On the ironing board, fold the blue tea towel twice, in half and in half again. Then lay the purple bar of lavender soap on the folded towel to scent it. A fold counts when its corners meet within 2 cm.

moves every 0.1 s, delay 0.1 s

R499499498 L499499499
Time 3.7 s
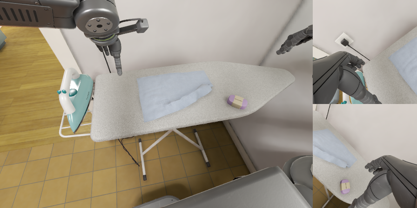C552 R585555327500600500470500595081t513490603i518589604m503590605r489590602l476588586e620526237 L471566342500600500530500405081t513510603i518411604m503410605r489410602l476412586e418506275

R499497498 L499497499
R499492498e500493501 L499492498e501493500
R499484499e500485501 L500485498e501485500
R499476499e500478501 L500476498e500478500
R499468499e500474502 L499469498e500474500
R499468498e500473502 L499468499e500472500
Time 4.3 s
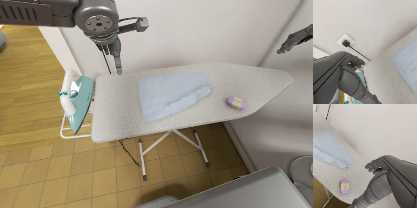C552 R585554327500600500470500595081t513490603i518589604m503590605r489590602l476588586e620526237 L471566342500600500530500405081t513510603i518411604m503410605r489410602l476412586e418505274

R499468498e500472501 L499468499e500471500
R500470498e500471501 L499470499e500471500
R500470499e500471501 L499470498e500471500
R500471499e500471501 L499471498e500472500
R499471499e500472501 L499471498e500472501
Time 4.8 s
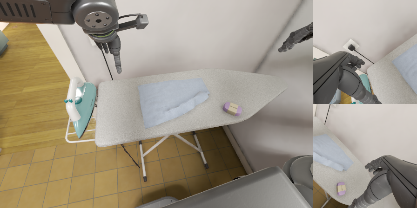C552 R585553327500600500470500595081t513490603i518589604m503590605r489590602l476588586e620525237 L471565342500600500530500405081t513510603i518411604m503410605r489410602l476412586e418504274

R499472498e500472500 L499472499e501472501
R499472498e500472500 L499472499e501472501
R499471498e500472500 L499472499e501472501
R499471498e500472501 L500472498e500472501
R499473498e500472500 L500473498e500472501
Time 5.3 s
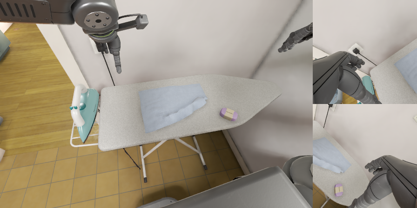C552 R585553327500600500470500595081t513490603i518589604m503590605r489590602l476588586e620526237 L471565342500600500530500405081t513510603i518411604m503410605r489410602l476412586e418505274

R499478499e500473499 L499479498e500475502
R499486499 L499486498e501482502
hold
hold
hold
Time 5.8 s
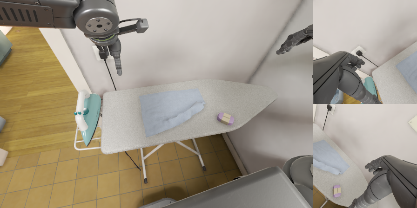C552 R585555327500600500470500595081t513490603i518589604m503590605r489590602l476588586e620526237 L471567342500600500530500405081t513510603i518411604m503410605r489410602l476412586e418506275

hold
R497507501500499500500t500504501i500496501m500496500r500496500l500497502 L501506498500501500500t500496501i500504501m500504500r500505500l500503502
R494517505500498500500i500495501m500495500r500495500 L503515497500502500500i500505501m500505500
R490533511500497500500i500494501m500495500r500495500l500497502 L507529496500504500500i500506501m500505500r500505500l500503502
R487545516499496499500t500505500i500495500m500495500r500495500l500496502 L509540496499505500500t500495500i500505500m500505500r500505500l500504502
R485555519499495499500t500507501i500498500m500499500 L512550495499507500500t500493501i500503500m500501500
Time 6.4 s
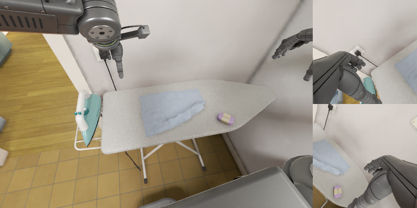C552 R584559328500600500468500595078t513493604i518584605m503585605r490585602l476585588e620526239 L472570342500600500529500404078t513507604i518416605m503415605r490415602l476415587e418507276

R483560521499494499500t501524501i500489501m500494500 L513555494499507499500t500475501i500511501m500506500e508522519
R482562521500494499500t500505501i500498500m500498500 L514558493499508499500t500495501i500502500m500502500e505531521
R482563521500493500500t500516500i500491501m500494500 L514559493499508499500t500505499i500498500e503539523
R482563521500493500500t499489499i500505499m500501500 L514559493499508500500e502544523
R482563522499494500500i500505499 L514559493499508500500e500551522
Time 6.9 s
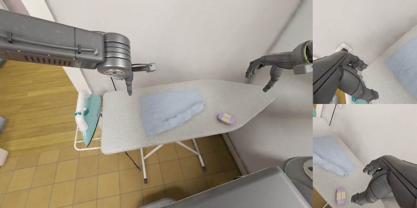C552 R578582337501600498461502592056t513509606i518575606m503579605r490582602l476582589e623529251 L477591340500600498519498402061t513495606i518422606m503420605r490419602l476418589e420517283

R482563522499494499500 L514559493499508500500e502552520
R482564522499494499500 L514559493499508499500e500559517
R482564522500494499500 L514559493499507499500
R482564521500494499500 L514559493499507499500e505557511
R482563522500494499500 L515559493499508499500
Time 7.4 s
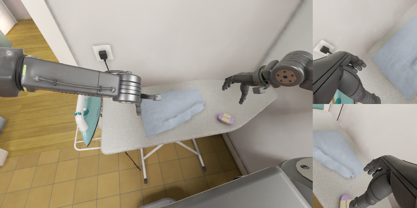C552 R571608346502600496453504588069t512499605i518580605m503581605r490581602l476582589e623540269 L483615338500600496509496400069t513502605i518420606m503419605r490419602l476418589e420538291

R482563522500494499500 L514559493499508500500e507561504
R482563522500494499500 L514558493499508500500e507560501
R483562522500494499500 L513555493500507500500
R485557519500495499500 L512549494500505499500
R487551516500496499500 L511542494e511540496
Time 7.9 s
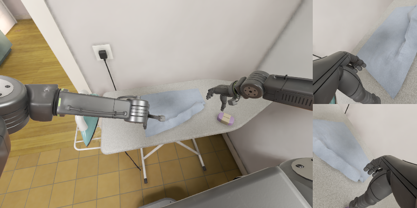C552 R564632355503600495446505584070t512499605i518580605m503581605r490581602l476582589e619557283 L489638336499600494498494400069t513502605i518420606m503419605r490419602l476418589e423559293

R489545513 L510537495e510539494
R491540511 L509534495500501500500
R492534508 L507529495
R494528506 L506523496
R496518504 L503514497
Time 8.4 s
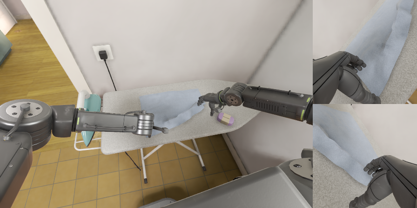C552 R560651360503600495443506582070t512499605i518580605m503581605r490581602l476582589e612571291 L493654334500600494495494400069t513502605i518420606m503419605r490419602l476418589e427574291

L502507498
hold
hold
hold
hold
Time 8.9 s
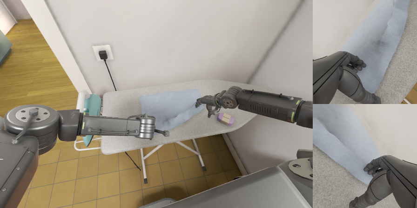C552 R559656362504600495444506582070t512499605i518580605m503581605r490581602l476582589e610574292 L494657334500600494495494400069t513502605i518420606m503419605r490419602l476418589e429577290

hold
R499498498 L499499498
R498497497
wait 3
L499499499
hold
hold
R500501499 L499500498
R500503499 L499503498
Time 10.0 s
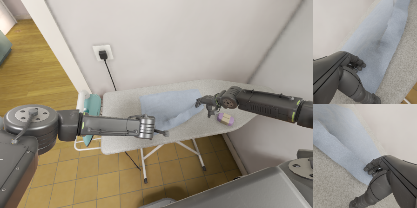C552 R559655361504600495444506582070t512499605i518580605m503581605r490581602l476582589e611574292 L494657334500600494495494400069t513502605i518420606m503419605r490419602l476418589e429577290

R499505498 L499505498
R499506498 L499507499
R499507498 L500507499
R499507499 L500507499
R500507499 L499507499
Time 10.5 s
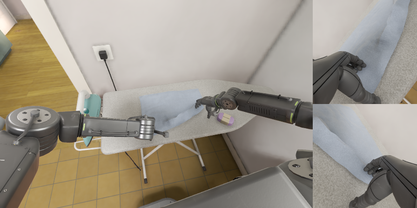C552 R559657361504600495444506582070t512499605i518580605m503581605r490581602l476582589e610575292 L494659334500600494495494400069t513502605i518420606m503419605r490419602l476418589e429578290

R500507499 L499507499
R499498499 L499499499
Li500499499
hold
L499499499
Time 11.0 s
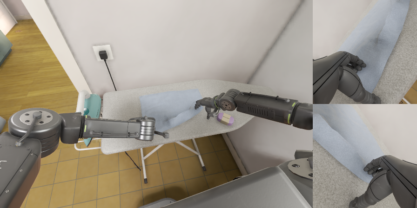C552 R559659362504600495444506582070t512499605i518580605m503581605r490581602l476582589e610576293 L494660334500600495495495400069t513502605i518420606m503419605r490419602l476418589e429579290

R500498498
hold
R500500498 Lm500499501
R500503498 L499500498
R500506498 L499501498
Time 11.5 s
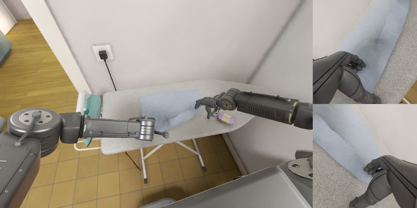C552 R559658361504600495444506582070t512499605i518580605m503581605r490581602l476582589e610576293 L494660334500600494495494400070t513502605i518419605m503420605r490419602l476418589e429579290

R500507499 L499502498m500499500
R499505498 L499503498
R497504495500501500500 L495503497500499500500
R493504490499503500500 L491503496
R488503484499505500500m500499501 L484502495500498500500
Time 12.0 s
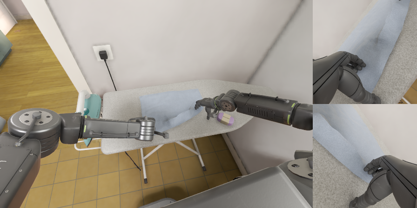C552 R559660362503600496444505582070t512499605i518580605m503581605r490581602l476582589e609577293 L494660334500600495495495400070t513502605i518419605m504418605r490419602l476418589e429579290

R482503479499507500500 L478502494499497500500m498501500
R479503474499508500500 L474502493499497500500
R477503472498509499500m503496501 L472502493499497500500m497503501e477506489
R477503472498509500500 L472502492499497500500e477507488
R478503472498509500500m504494502 L472502492499496500500
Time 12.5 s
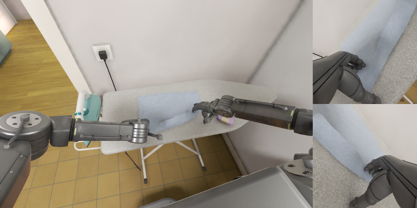C552 R554660355503600497452504587071t512499605i517581605m501584604r490581602l476582589e610578290 L487660332500600495498495400071t513502605i518419605m504417605r490419602l476418589e422580288

R478503472498509500500 L472502492m498504501
R478503472498509500500m504493502 L472502492499496500500
R477503472498509500500 L472502493499496500500m497504501
R477503472498509500500m504491501 L471502493
R477503472498509500500m503491501 L471502492499496500500
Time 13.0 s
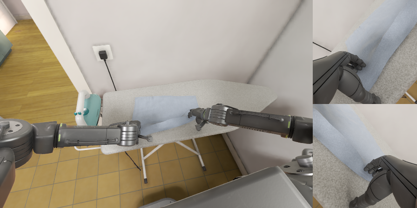C552 R546660346502600496463504593071t512498605i518581605m503584605r490581602l476582589e610581288 L477660330500600496502496400070t513502605i518419605m504419605r490419602l476418589e414581283

R477503472498509500500m502490501 L471502492e482495491
R478503473498509500500 L471502492499496500500
R478503473498509500500 L472502493498496500500m498503500
R481503476498507500500 L475502493
R484503480498506499500 L480502494499497500500
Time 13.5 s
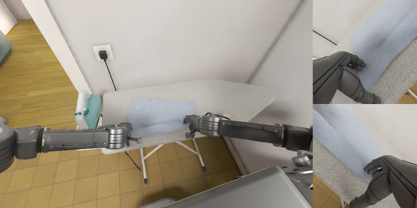C552 R538660336501600496475504597070t512498605i518580605m505581605r490581602l476582589e608587286 L466660327501600496506496400069t513502605i518419605m503420605r490419602l476418589e406579279

R490503486 L487502495499498500500m498501501
Rm500493500
L496502498m498500501
hold
Rm499494501 Lm498500501
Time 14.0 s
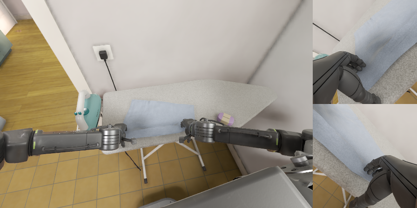C552 R534660332501600496480504598069t512498605i518580605m505580605r490581602l476582589e606591286 L462660326501600495507495400069t513502605i518419605m503421605r490419602l476418589e403578277

Lm498499501
hold
R499503497 Lm498498500
hold
R500498497
R500493497 Lm498498501
R502491493
R503492490m499500500 Lm498497501
R503497488m500505499
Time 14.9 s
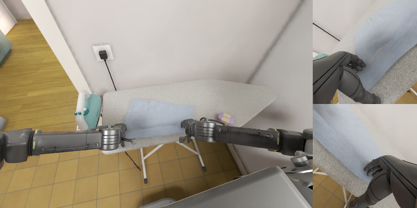C552 R534659331502600495480506598067t512498605i518580605m504575606r490581602l476582589e607590286 L462660326501600495508495400069t513502605i518419605m503421605r490419602l476418589e403578277

R502504490m500506499 Lm498496500
R501508494
R500509497 L499503498
R500507496 L499502494
R500504494 L501502489
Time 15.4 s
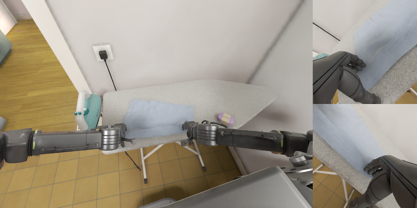C552 R535660328502600494480506598069t512498605i518580605m503580605r490581602l476582589e608590284 L462660326501600495508495400069t513502605i518419605m503420605r490419602l476418589e403578277

R501502490500500500500 L502503481501500500500m498497501
R501502487m500499501 L503504476503500500500e496507493
R502502487 L503506474508499501500m499504501
R502502488m500495501 L503508476514499501500m500509501
R502502490m500493501 L503510479519500501500m501511501
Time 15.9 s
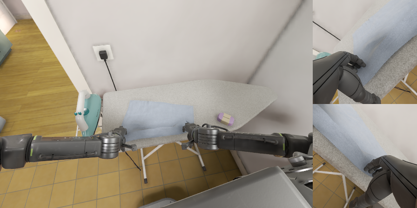C552 R536660325501600495480505598072t512498605i518581605m503586605r490581602l476582589e609589283 L463661320500600499508499400074t513502605i518419605m501410605r490419602l476418589e402580274

R501502491m500492501 L503510481522500501500i500501501m501512501
R501502491m500491501e501497501 L503510483523500501500m502512501
R501502491m500490501 L503511483523500501500i500502501m501511501e503535474
R501502492 L503511484523500501500i500503501m501510501e504537470
R501502492m501490501 L503511485523500501500m501510500e506539466
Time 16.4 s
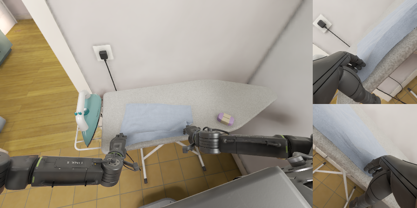C552 R537660323501600496480505598071t512498605i518581605m503584605r490581602l476582589e610589282 L464664315498596527508527404072t513502605i518418605m503417605r490419602l476418589e402591267

R501502492 L503511485523500501500i500504500e508537466
R502503491m501491501 L503511486523500502500m501510500e510535466
R502504491 L503511486523500502500e513533467
R502504492 L502511487522500502500e515530469
R501505492m500491501 L502509488520500501500i500503501e514526472
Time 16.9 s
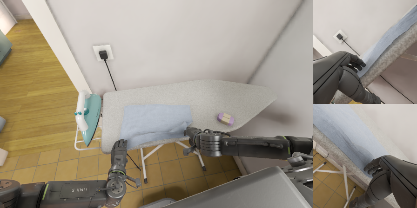C552 R537660321501600496480504598070t512498605i518580605m504581605r490581602l476582589e610588282 L465667312495583556507556417070t513502605i518419605m504419605r490419602l476418589e405605255

R501505493 L502508490516500501500m500509500e513521475
L502506493511500500500e509515482
R501505495 L501504495
Rm500488501 Li500504500
hold
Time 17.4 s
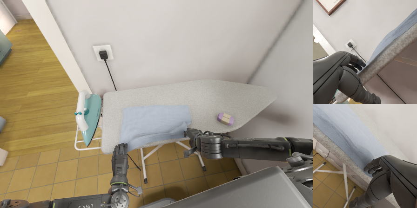C552 R537660320501600497480504598071t512498605i518580605m504583605r490581602l476582589e611588282 L465669310494569572506572431070t513502605i518419605m504419605r490419602l476418589e409612246

Rm500487501
hold
R501504496498500500500m500486501
R501498496503500501500 Lm500510499
R500491497509500502500m500485501
R498486500515500503500 Li500504501m499510499
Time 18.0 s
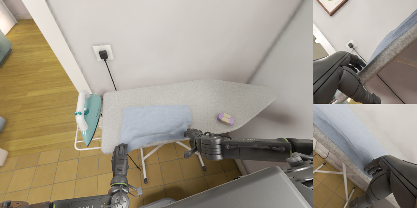C552 R537660319501600498480502598067t512498605i518580605m503576606r490581602l476582589e611588281 L465669309494569572506573431070t513502605i518419605m504419605r490419602l476418589e409613246

R496484505520500504500m500502500
R495489510522500505500m500510499
R494496514524500505500m500510499 Lm500509500
R495502516524500505500
R494505517524500505500m500503500
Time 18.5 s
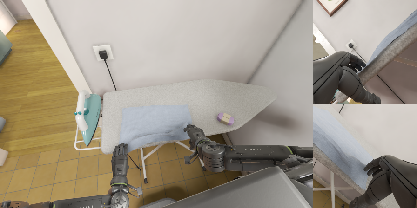C552 R536656324495597525481474595069t512498605i518580605m503579605r490581602l476582589e612589278 L465669309494569572506573431069t513502605i517420605m503420605r490419602l476418589e409613246

R495509514520500504500 L499496501e498500496
R496514511515500503500 L499491504m500508501e495500492
R497518507510500502500 L498492509e496501490
R498521503 L497497512i500499500e500503490
R499521500 L497504511i500497500m500496500e504505490
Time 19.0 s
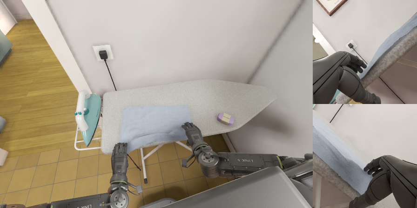C552 R534661330490588546483453586070t512498605i518580605m503581605r490581602l476582589e608597273 L465667311494569572506572431064t513502605i518423606m503427606r490419602l476418589e408613244

R500519499 L498508506m500493500e506506491
R501515497502500500500 L499508501m500492499e505506491
R501510495504500501500 L500505498m501494499e503506490
R502508491509500501500 L501503495e502505489
R502508487513500502500 L501502493i500501500e501505488
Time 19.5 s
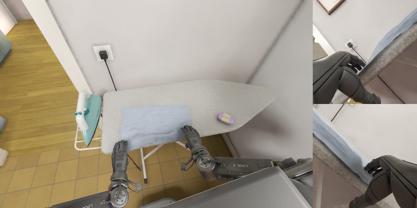C552 R534667330490586550483449584073t512498605i518584604m503584605r490581602l476582589e605601272 L465669313494569572506572431071t513502605i518418605m503418605r490419602l476418589e410615241

R503508484516500503500i500496501m500496500 L502501491e501504487
R503508481517500504500i500495502m500494501 L502500490i500504500m500501501e501504487
R503507483516500503500i500494502m500493501 L502500490m500502501e501503487
R502506486513500503500i500493502m500492501 L501500492i500505500m500503501e501503488
R501504491i500492501
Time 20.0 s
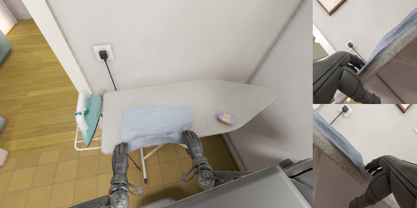C552 R535669325487573567485432572074t512498605i518584605m503584605r490582602l476582589e603605267 L465669310494569572506572431072t513502605i518418605m504416605r490419602l476418589e410617236

Ri500492501m500492500 Li500505501m500504500
Ri500492501m500491500 Lm499505500
Ri500492501m500491500
Ri499491501m500491500 Li499505501
Rm500490500 Lm500505500
Ri499491501
Ri500491501 L500500498
R500497501i500490501m501490500 L500496502i500506501m500505500e499500496
R499492505 L500491506e499501494
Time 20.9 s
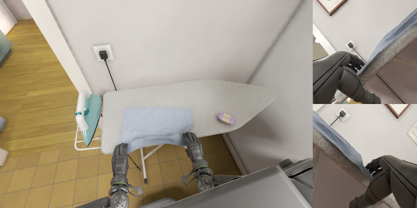C552 R535669324486569571486428568071t512498605i518582605m503582605r490582602l476582589e601607265 L465669310494569572506572431071t513502605i518419605m503418605r490419602l476418589e411617234

R497491512m501490500 L499490513m500505501e500501497
R496493517i500496500m500495500r500498500 L498492519t500498500m501504500r500502500
R497495516t500503500i500503500m500503500r500495500l500498501 L498495516t500495500i500503499m500506500r500505500l500502501
R499496510i500506499m500506500 L499496509i500502499r500505500
R500496503r500495500l501497501 L500496502t500495500i500503500m500505500r500505500l500502501
